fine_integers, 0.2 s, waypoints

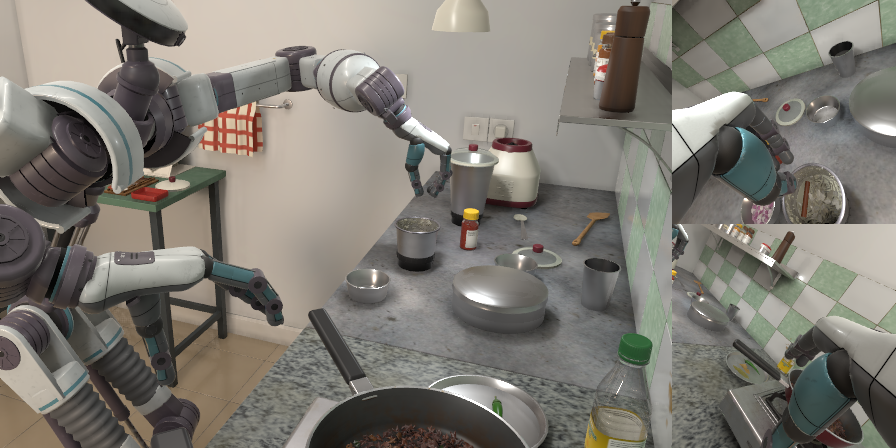R 402 -504 1136, 43 18 -88, 81 34 47, 119, tips 21 -14 152, 30 130 154, 6 130 155. L 684 248 1094, 0 1 -100, -97 -25 0, 12, tips 21 -41 154, 30 -74 155, 6 -74 154. Base. Camera 596 -1102 1523, -8 93 -36, 100 10 1
40226,-50350,113638,15520,23450,5868,11900,2131,-1359,15191,2992,12960,15360,577,13028,15451,68420,24790,109449,-24805,19190,37,1222,2145,-4138,15357,2999,-7414,15454,587,-7386,15415,0,0,0

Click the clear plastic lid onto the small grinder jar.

40225,-50350,113637,15520,23451,5868,11900,2124,-1353,15192,2996,12954,15362,572,13022,15453,69809,25061,108999,-24805,19189,37,1852,2145,-3688,15356,2999,-7864,15454,587,-7886,15415,-1,19,0
